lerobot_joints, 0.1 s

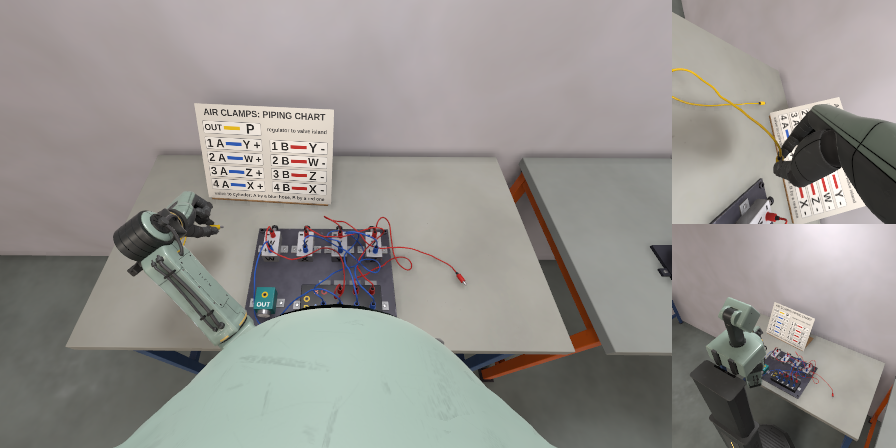R joints -48 17 112 -32 -93 -4, 533 327 158, 27 -37 -89, 86 52 4, 0, tips 19 45 148, 21 71 150, 8 54 76, -13 52 68. Torso joints 703. Base. Head 0 56. Camera 101 0 811, 56 0 -83, 0 -100 0
{"j1.pos": -48.4, "j2.pos": 17.2, "j3.pos": 111.9, "j4.pos": -32.1, "j5.pos": -92.7, "j6.pos": -3.7, "grip.pos": 0, "thumb_x.pos": 18.9, "thumb_y.pos": 45.0, "thumb_z.pos": 148.4, "index_x.pos": 21.2, "index_y.pos": 71.4, "index_z.pos": 150.3, "middle_x.pos": 8.3, "middle_y.pos": 54.0, "middle_z.pos": 76.0, "ring_x.pos": -13.4, "ring_y.pos": 51.6, "ring_z.pos": 67.7, "t1.pos": 703.1, "forward.pos": 0.0, "left.pos": 0.0, "turn_left.pos": 0.0, "pan.pos": 0.1, "tilt.pos": 56.0}

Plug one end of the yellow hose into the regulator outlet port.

{"j1.pos": -43.6, "j2.pos": 14.7, "j3.pos": 120.4, "j4.pos": -21.4, "j5.pos": -97.7, "j6.pos": -2.6, "grip.pos": 0, "thumb_x.pos": 21.3, "thumb_y.pos": 65.0, "thumb_z.pos": 141.3, "index_x.pos": 24.4, "index_y.pos": 51.6, "index_z.pos": 143.1, "middle_x.pos": 8.3, "middle_y.pos": 54.0, "middle_z.pos": 75.9, "ring_x.pos": -13.4, "ring_y.pos": 51.2, "ring_z.pos": 67.6, "t1.pos": 703.1, "forward.pos": 0.2, "left.pos": 0.0, "turn_left.pos": 0.0, "pan.pos": 0.1, "tilt.pos": 56.0}
